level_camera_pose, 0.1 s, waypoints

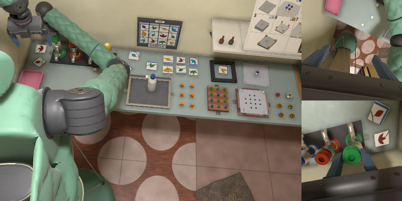R -483 1243 1071, 0 100 0, -100 0 6, 43. L -407 853 707, 0 100 0, 99 0 11, 110. Camera 2200, 5 88 48, 100 -6 0
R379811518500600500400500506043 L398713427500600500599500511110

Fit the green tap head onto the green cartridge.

R377812520500600500400500506034
